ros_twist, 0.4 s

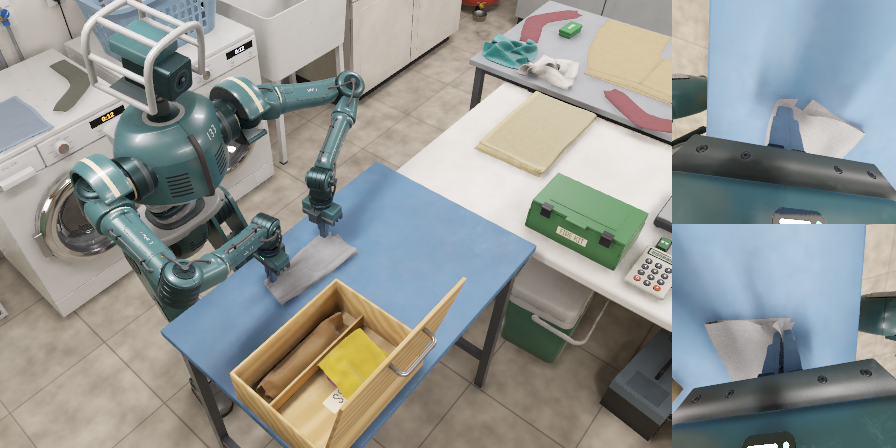R 290 41 817, -5 1 -100, -100 2 5, 2. L 286 259 815, 2 0 -100, 99 11 2, 0. Base. Camera 1146 -585 2084, -48 50 -72, 75 66 -4

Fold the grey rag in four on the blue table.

right_twist: {linear: {x: 0.000, y: 0.000, z: 0.000}, angular: {x: 0.00, y: 0.00, z: 0.00}}
right_gripper: {position: 0.001}
left_twist: {linear: {x: -0.023, y: 0.004, z: 0.000}, angular: {x: 0.00, y: 0.00, z: 0.00}}
left_gripper: {position: 0.003}
cmd_vel: {linear: {x: 0.000, y: 0.000}, angular: {z: 0.000}}
